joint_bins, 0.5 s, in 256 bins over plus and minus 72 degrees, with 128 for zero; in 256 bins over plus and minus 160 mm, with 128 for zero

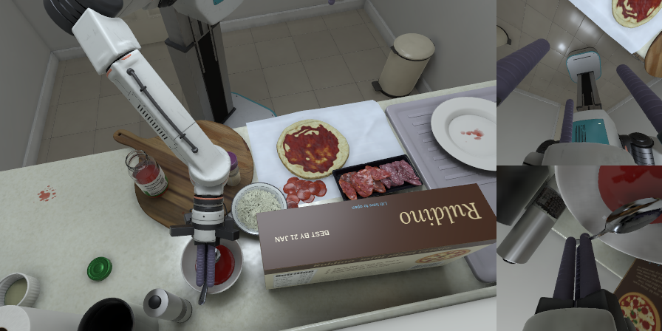R joints 141 54 -6 86 35 48 14, 634 -793 102, 41 -73 -55, -28 48 -83, 9. L joints 154 -1 42 85 10 -90 70, 545 -48 342, 0 0 -100, 0 -100 0, 116. Torso joints 790. Camera 812 -807 777, -34 38 -86, 82 57 -7

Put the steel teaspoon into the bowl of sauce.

118 130 133 124 123 127 134 54 128 128 128 128 128 128 128 255 128
